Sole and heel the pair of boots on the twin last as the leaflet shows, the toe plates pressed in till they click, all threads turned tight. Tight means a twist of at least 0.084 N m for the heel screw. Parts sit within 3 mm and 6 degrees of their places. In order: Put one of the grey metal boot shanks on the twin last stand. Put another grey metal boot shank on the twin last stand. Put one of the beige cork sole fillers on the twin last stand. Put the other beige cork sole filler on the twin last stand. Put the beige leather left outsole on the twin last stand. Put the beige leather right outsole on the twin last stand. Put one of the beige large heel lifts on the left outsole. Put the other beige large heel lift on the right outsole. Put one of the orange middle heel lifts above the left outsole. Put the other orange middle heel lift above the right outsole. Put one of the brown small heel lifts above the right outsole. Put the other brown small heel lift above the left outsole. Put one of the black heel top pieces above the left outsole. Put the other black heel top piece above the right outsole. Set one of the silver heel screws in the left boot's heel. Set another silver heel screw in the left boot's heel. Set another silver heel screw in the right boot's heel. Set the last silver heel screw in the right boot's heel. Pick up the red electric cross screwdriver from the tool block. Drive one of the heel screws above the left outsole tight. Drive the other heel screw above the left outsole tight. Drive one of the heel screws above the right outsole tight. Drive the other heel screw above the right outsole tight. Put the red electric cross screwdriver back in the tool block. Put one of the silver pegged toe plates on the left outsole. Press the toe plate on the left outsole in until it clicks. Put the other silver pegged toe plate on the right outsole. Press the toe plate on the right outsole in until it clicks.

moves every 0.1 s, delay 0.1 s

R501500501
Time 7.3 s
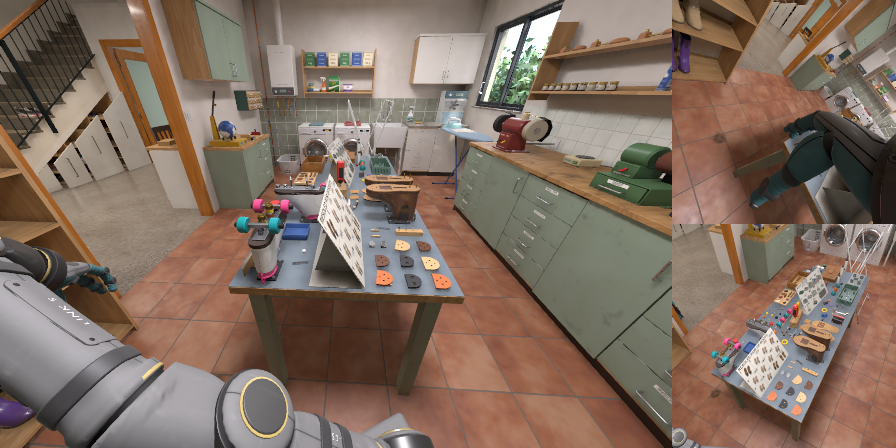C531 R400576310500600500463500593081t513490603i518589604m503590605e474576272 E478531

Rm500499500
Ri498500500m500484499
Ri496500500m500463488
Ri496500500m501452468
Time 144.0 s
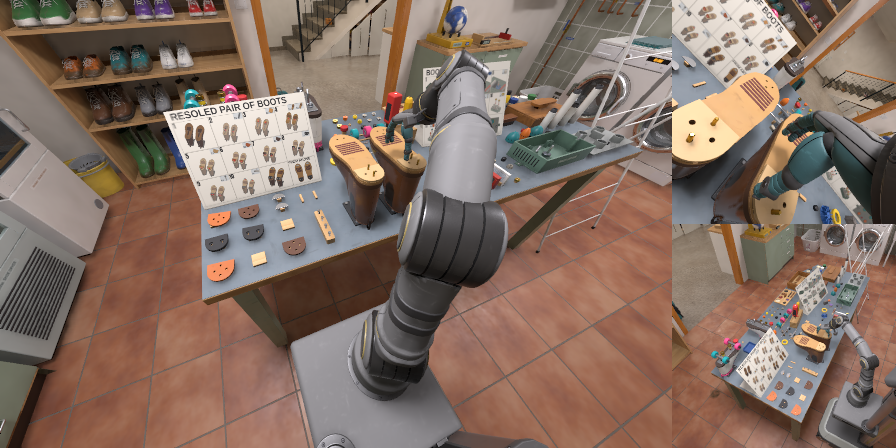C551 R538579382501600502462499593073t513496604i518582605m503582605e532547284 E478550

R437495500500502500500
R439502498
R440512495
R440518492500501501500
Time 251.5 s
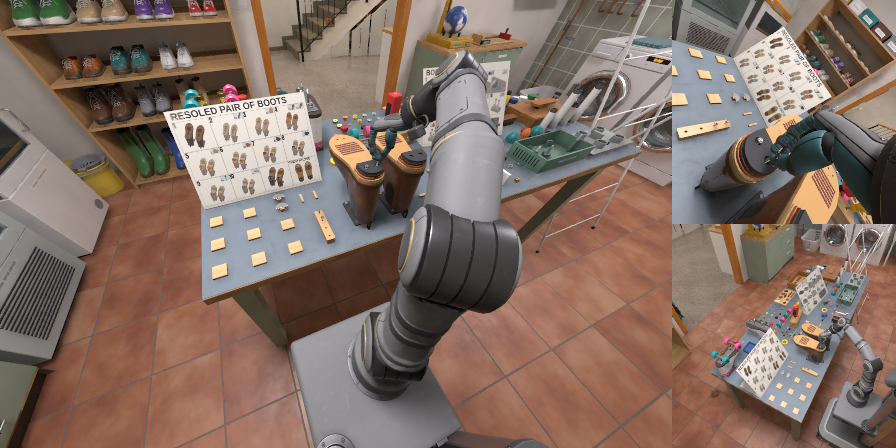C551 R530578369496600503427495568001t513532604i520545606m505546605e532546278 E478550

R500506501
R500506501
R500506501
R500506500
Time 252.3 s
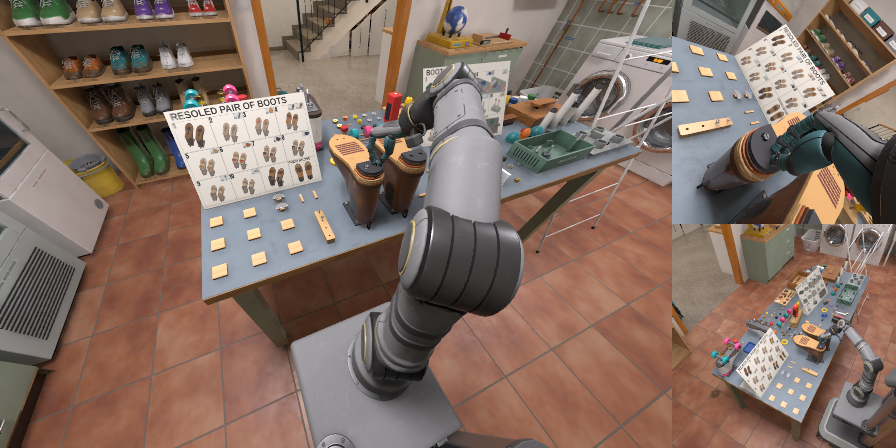C551 R530581369496600503427495568001t513532604i520545606m505546605e532546278 E478550

hold
hold
R501500502
hold
hold
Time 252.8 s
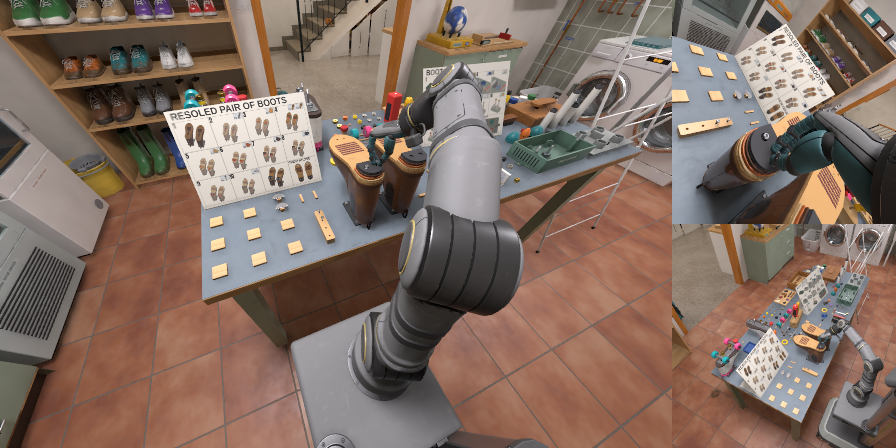C551 R530582369496600503427495568001t513532604i520545606m505546605e532546278 E478550

R499500501
R498500500
R499500499
R501500498
R502500499
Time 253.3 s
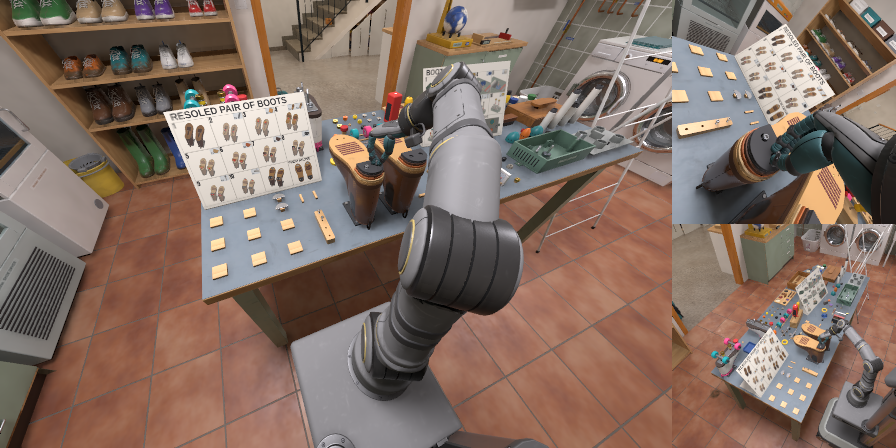C551 R530582369496600503427495568001t513532604i520545606m505546605e532546277 E478550

R502500501
R501500503
hold
R499500501
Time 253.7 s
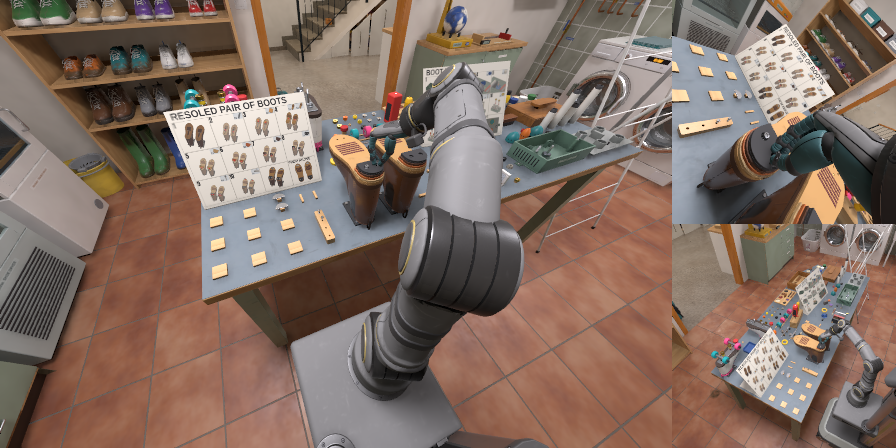C551 R530582369496600503427495568001t513532604i520545606m505546605e532546278 E478550

hold
hold
hold
Rt500503499i500499499
R500501501t500501500i500499500m500499500
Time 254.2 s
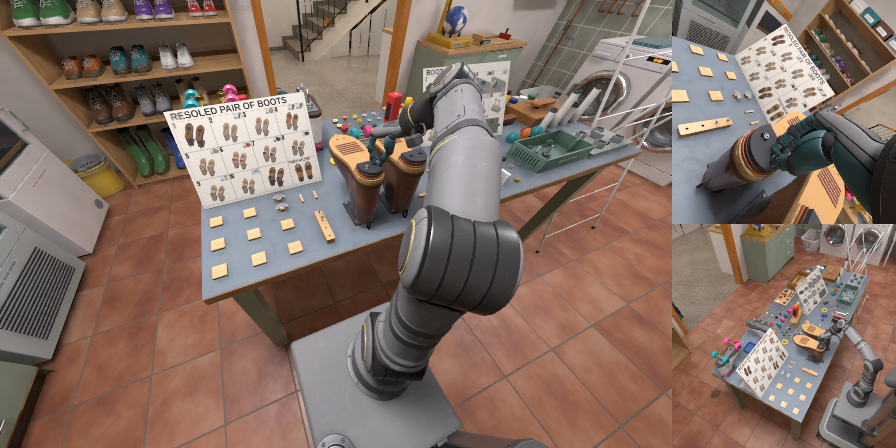C551 R530582369496600503427495568001t513532604i520545606m505546605e532546278 E478550

Rt500499500i500501500m500501500
R500500501t500498500i500501500m500502500
R500499501t500498500i499502500m500502500
R500497500t500497500i500503500m500503500
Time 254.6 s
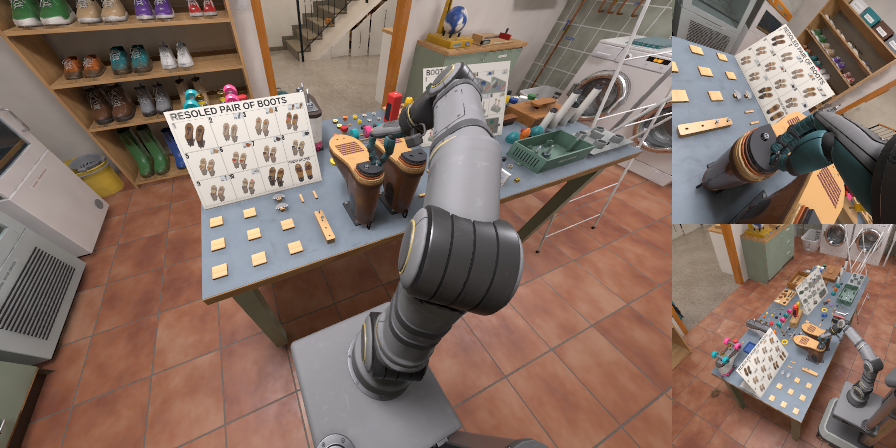C551 R530582369496600503427495568004t512531604i520547606m505548606e532546278 E478550

R500488500t500494500i500507500m500506500
R500478500t500493500i500508500m500507500
R500473501
R500476501i500503500
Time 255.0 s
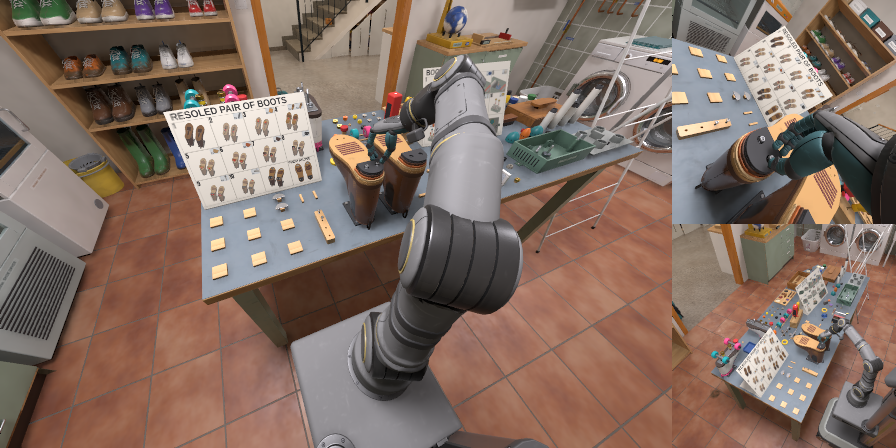C551 R530577369496600503427495568016t512525604i520554606m505554606e532546279 E478550

R500485501
hold
hold
hold
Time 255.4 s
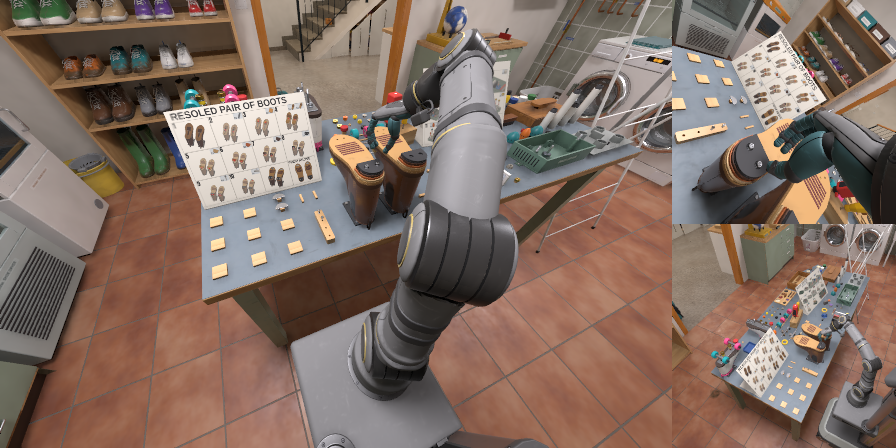C551 R530572369496600503427495568020t512523604i520556606m505556606e532547280 E478550

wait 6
R485502498
R470506496
R455509494500500499500
R452512494
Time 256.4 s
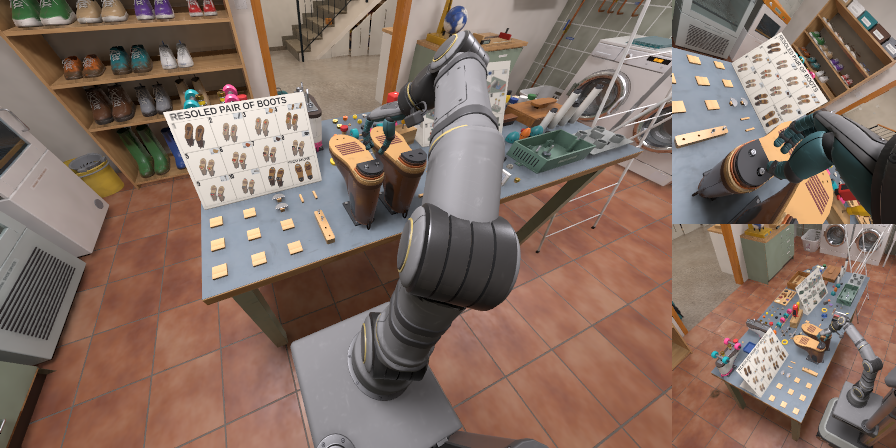C551 R524573368496600503427495568020t512523604i520556606m505556606e531546276 E478550

R457520495
R465530496
R473545497
R476555497
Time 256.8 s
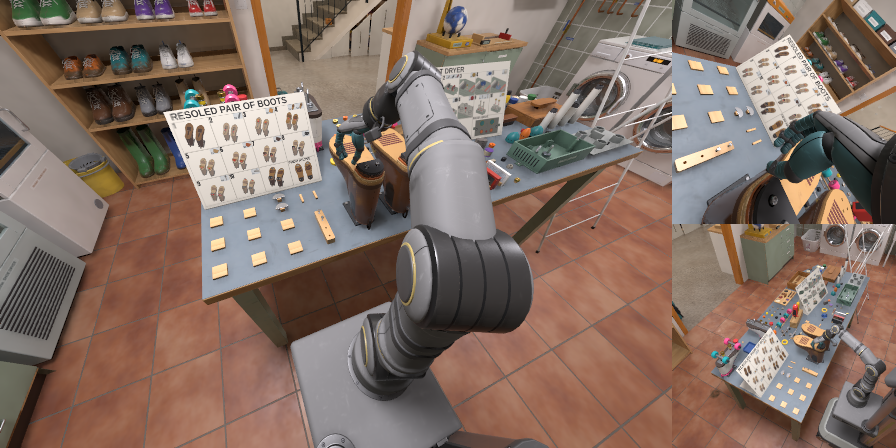C551 R509581366497600503427495568020t512523604i520556606m505556606e530546271 E478550

R478562497499500500500
R479564497
R480563498
R481559498
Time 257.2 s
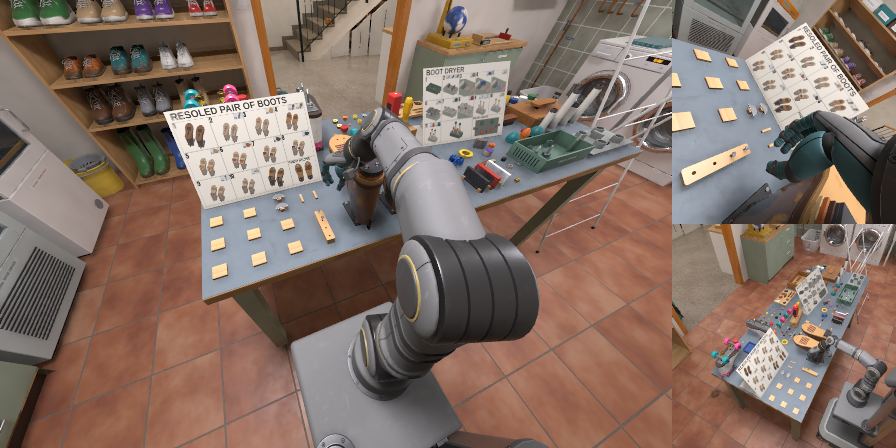C551 R501603365497600503427496568020t512523604i520556606m505556606e530546272 E478550

R484548498
R488535498
R494519499
hold
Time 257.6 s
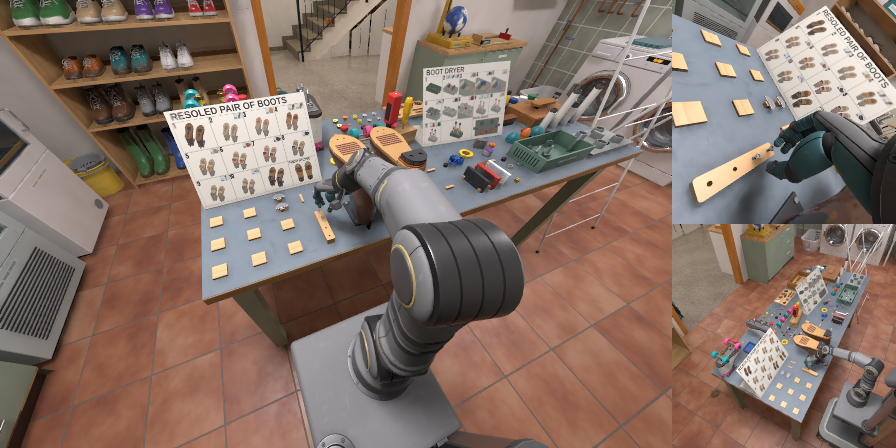C551 R495620364497600502427496568020t512523604i520556606m505556606e529546275 E478550

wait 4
R500500501
hold
hold
R497509500
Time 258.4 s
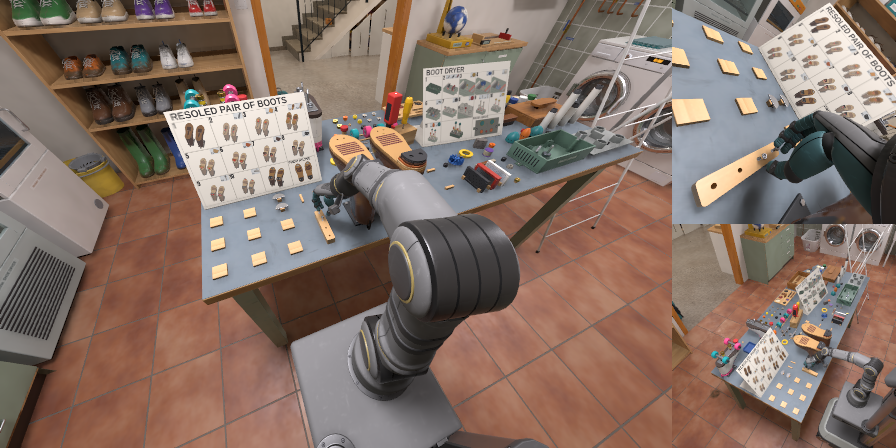C551 R495620364497600503427496568020t512523604i520556606m505556606e529546276 E478550

R495518500
R495522500500500499500
R498518500
R500511500
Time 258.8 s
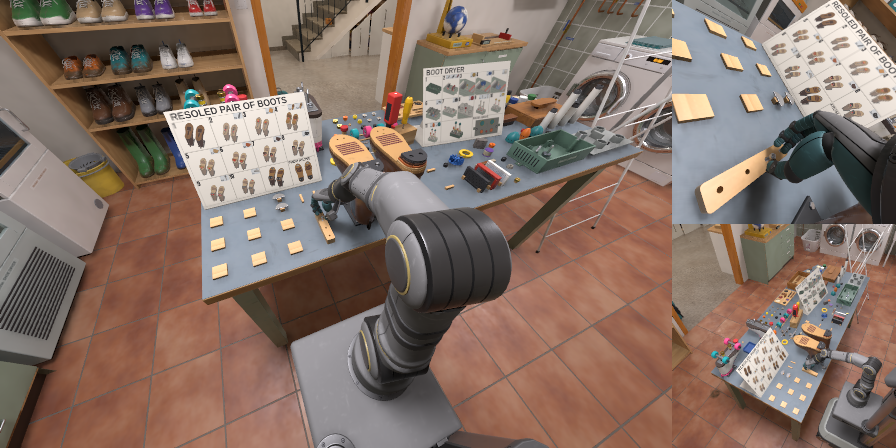C551 R494627364498600503427496568020t512523604i520556606m505556606e529546278 E478550

hold
hold
hold
Rt500503500i500496500m500496500
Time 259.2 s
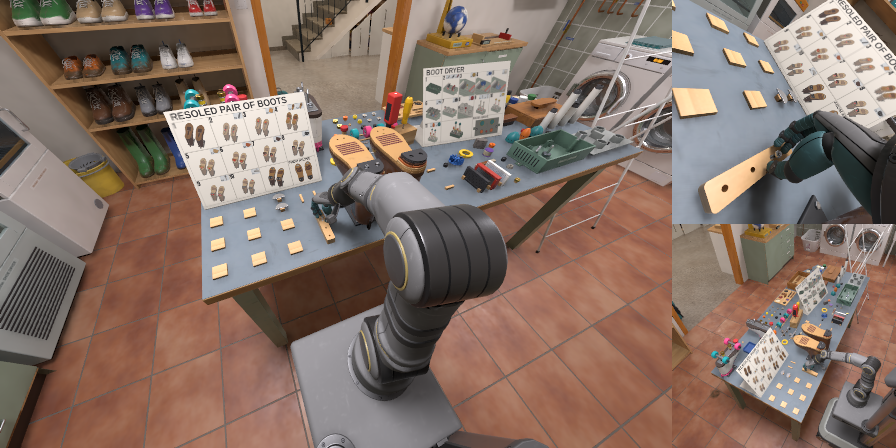C551 R494628364498600503427496568020t512523604i520556606m505556606e529546279 E478550

Rt500506500i500494500m500494500
Ri500494500
Rt500505500i500493500m500494500
Rt500505500i500494500m500494500
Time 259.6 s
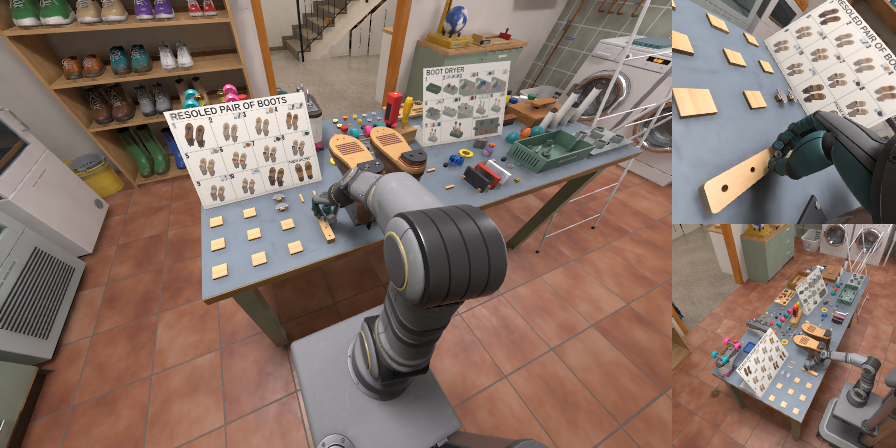C551 R494628364498600503427496568008t512529605i520549606m505550606e529546279 E478550

Rt500504500i500493500m500494500
Rt500505500i500494499m500494499
Rt500503499i499497499m500498499
Rt501505498m500499498
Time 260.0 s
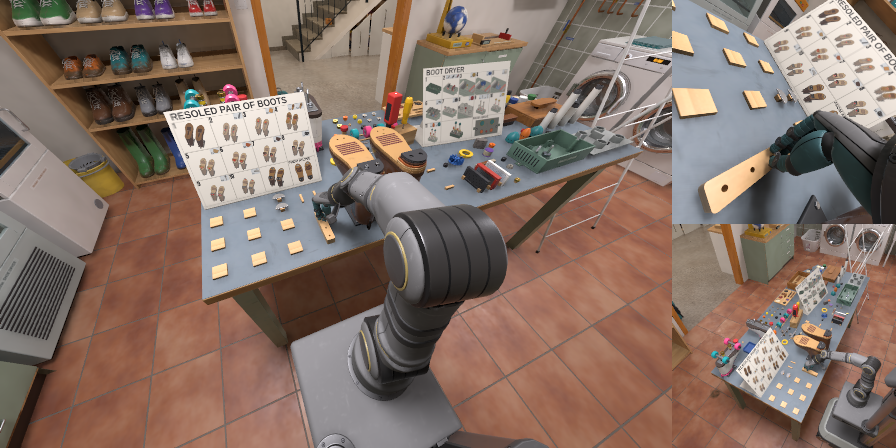C551 R494628364498600503427496568002t512530605i521544606m506545606e529546279 E478550

hold
hold
hold
hold
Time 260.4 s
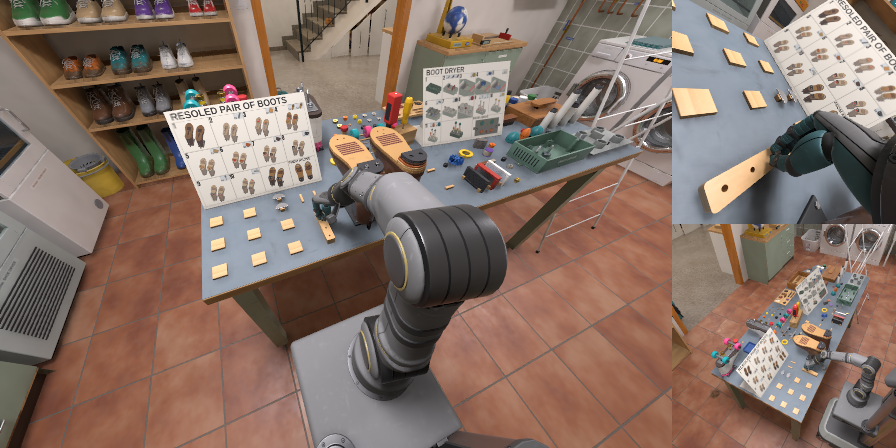C551 R494628364498600503427496568001t513532604i520545606m506546605e529546279 E478550

hold
hold
hold
hold
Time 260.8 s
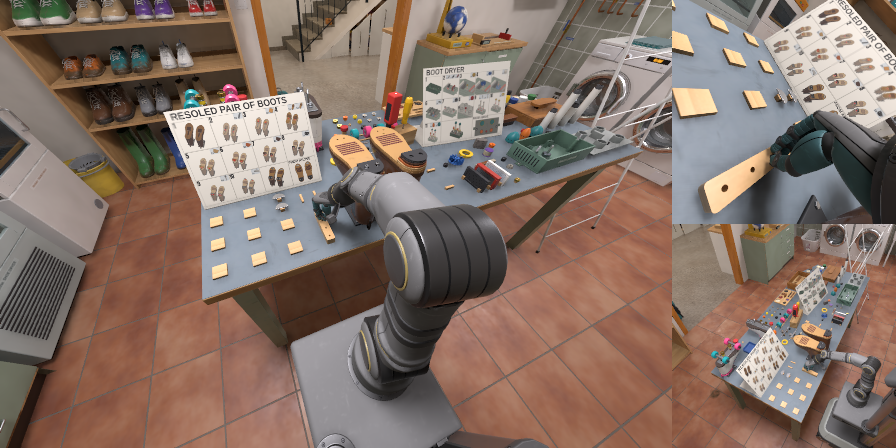C551 R494628364498600503427496568001t513532604i520545606m506546605e529546279 E478550

hold
hold
hold
hold
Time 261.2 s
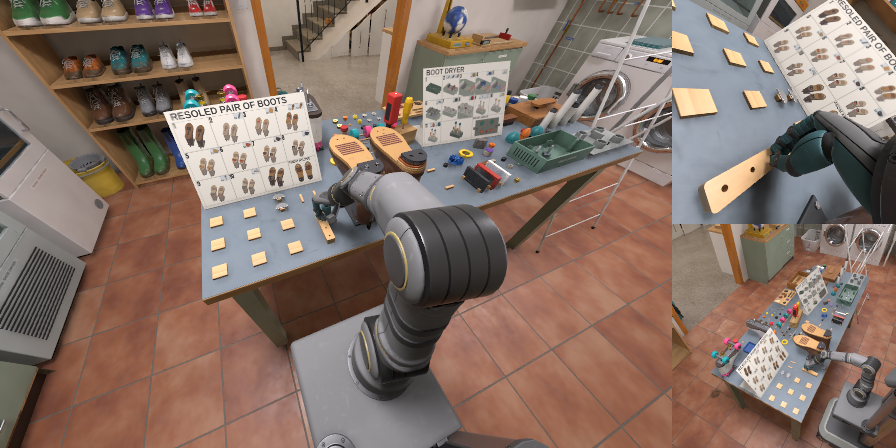C551 R494628364498600503427496568001t513532604i520545606m506546605e529546279 E478550

hold
Rt500503499i499497498m500499500
hold
hold
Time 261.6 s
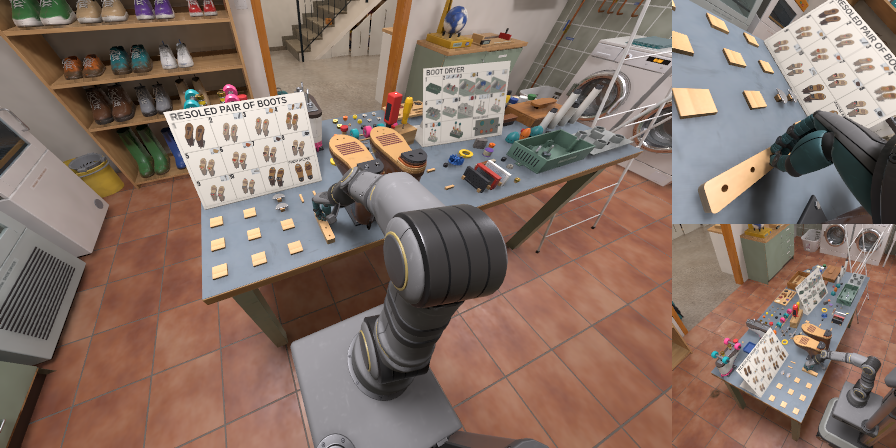C551 R494628364498600503427496568000t513532604i520544605m506546605e529546279 E478550

Rm500498499
Ri500499500
hold
hold
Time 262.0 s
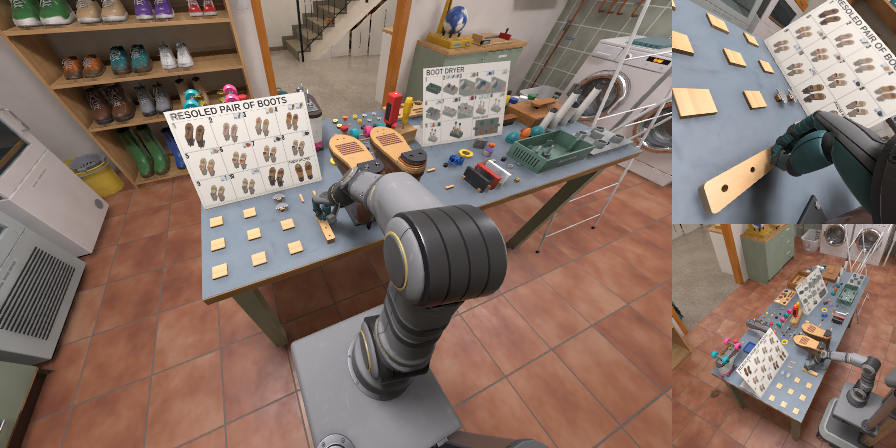C551 R494628364498600503427496568000t513533604i519543605m506545605e529546279 E478550

hold
hold
hold
hold
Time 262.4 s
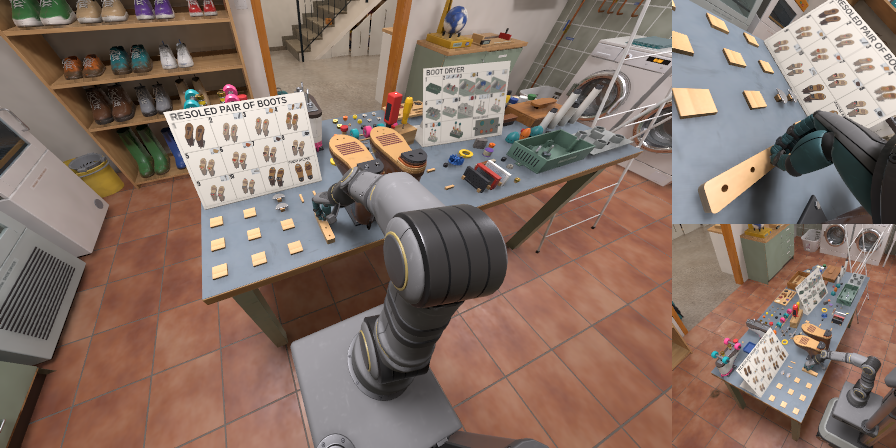C551 R494628364498600503427496568000t513533604i519543605m506545605e529546279 E478550

hold
hold
R500484500
R501467501
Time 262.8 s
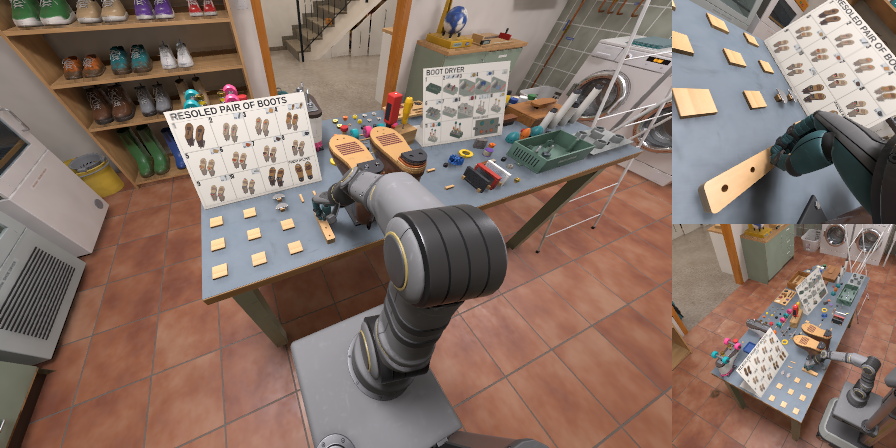C551 R494627364498600503427496568000t513533604i519543605m506545605e529546278 E478550

R506448504
R512440507
R518435510
R521435511
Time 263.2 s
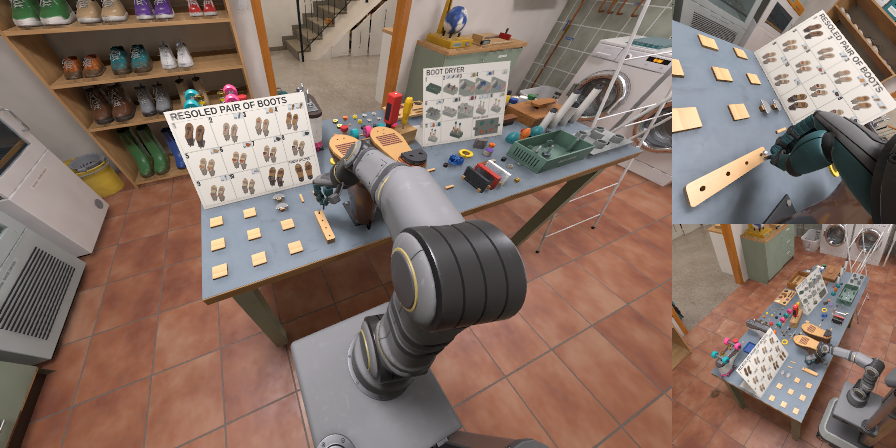C551 R497607366498600503427496568000t513534604i519543605m506545605e530546273 E478550

R523436511
R524437511
R524437511
R524439511
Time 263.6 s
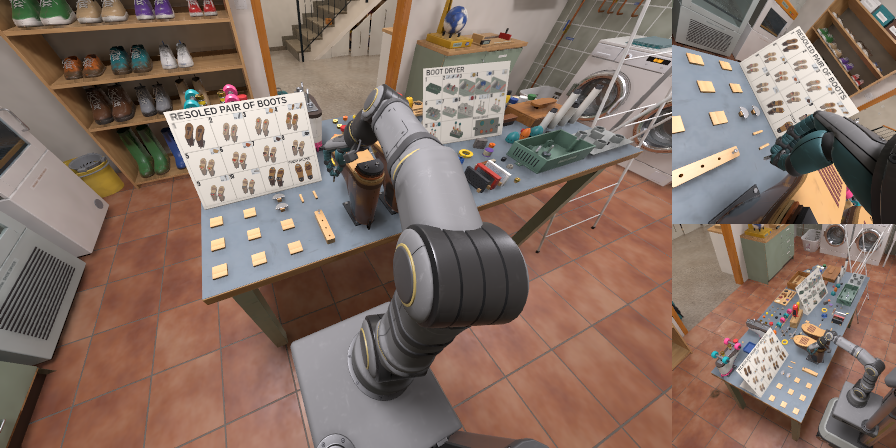C551 R505584370498600503427496568000t513534604i519543605m506545604e530546275 E478550

R522448510
R521460509
R528476511
R538487513
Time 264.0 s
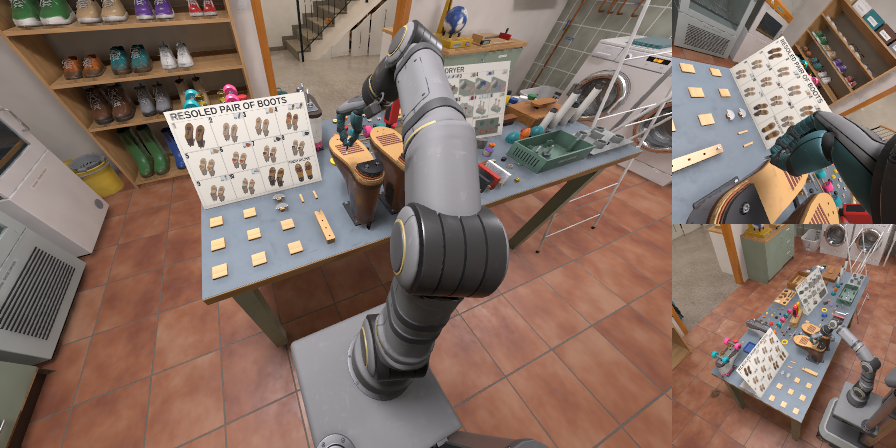C551 R514568373498600503427497568000t513534604i519543605m506545604e530547282 E478550

R550495515
R558498515
R559503513
R557507509m500500501e517508522
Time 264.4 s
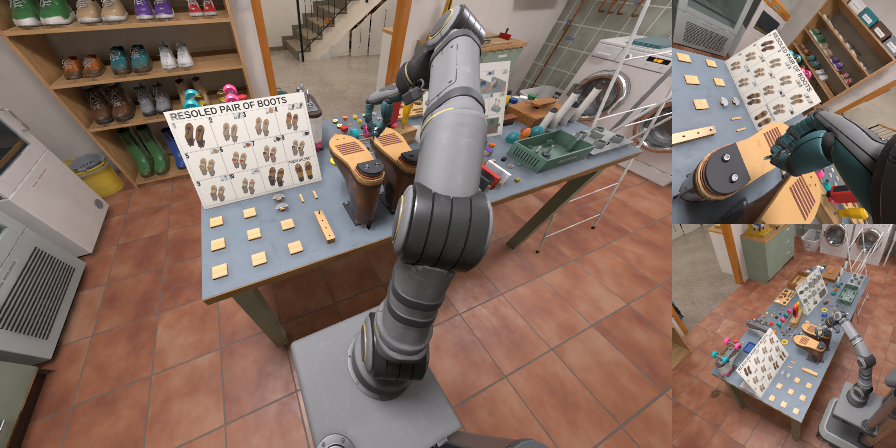C551 R533567378497600503427496568000t513534604i519543605m506545605e533549292 E478550

R554511505m500499500
R553514502
R541515501
R526513500
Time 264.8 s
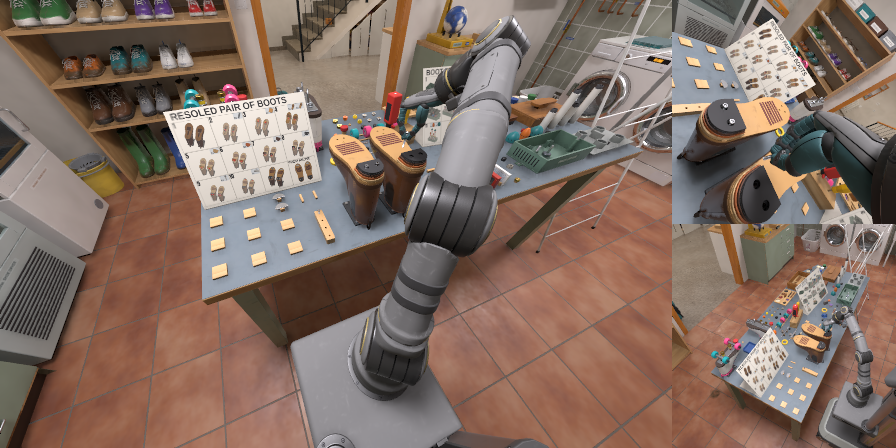C551 R551571379497600503427496568000t513534604i519543605m506545605e539552297 E478550

R511508500
R504504500
hold
hold
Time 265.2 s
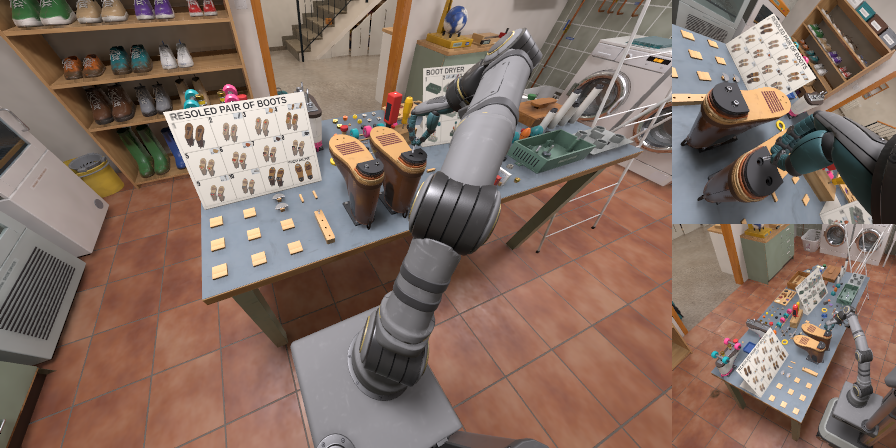C551 R554574379498600503427496568000t513534604i519543605m506545605e540552297 E478550

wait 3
R499501500502500499500
R499502500503500498500
R499503499505500497500
R500503499505500497500
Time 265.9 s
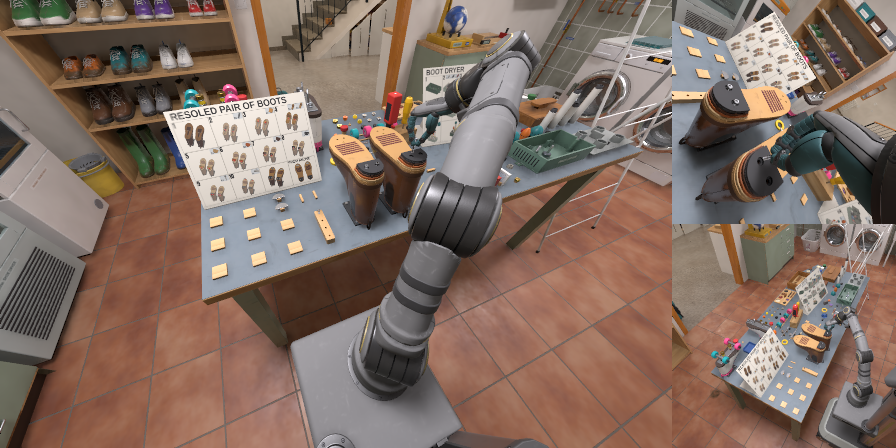C551 R554574379500600506427496568000t513534604i519543605m506545605e539551295 E478550

R500503499505500498500
R500502500504500498500
R499502500503500498500
R499502500503500498500
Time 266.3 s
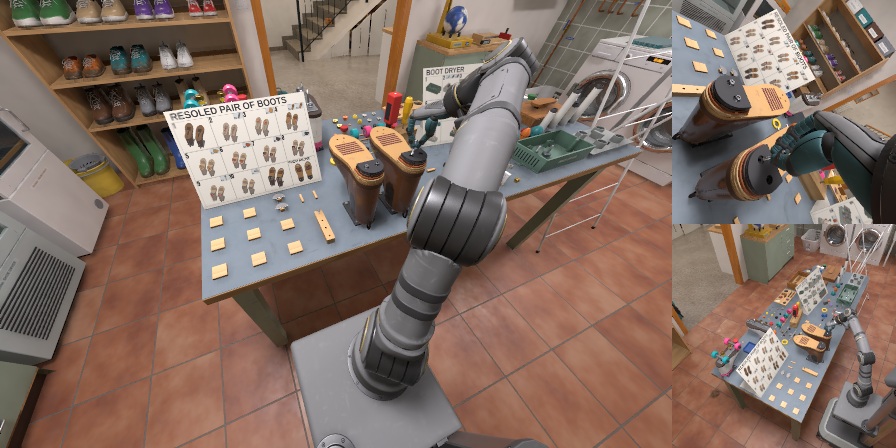C551 R554575379502599511427494568000t513534604i519543605m506545605e538549292 E478550

hold
hold
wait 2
R500501501
hold
